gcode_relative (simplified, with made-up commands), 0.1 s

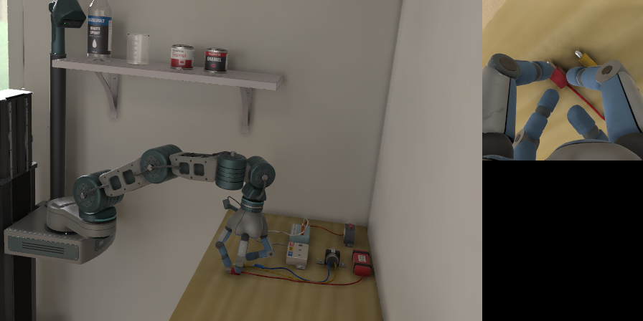R 647 -227 31, -10 -1 -99, 99 7 -11, 32, tips 0 -30 157, 20 0 157, 0 21 124, -20 0 157. Base. Camera 801 -1598 678, -12 96 -25, 99 15 9

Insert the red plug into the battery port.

G91 G1 X-0.1 Y-0.2 Z-3.1 A0.0 B0.0 C0.0 S31.7
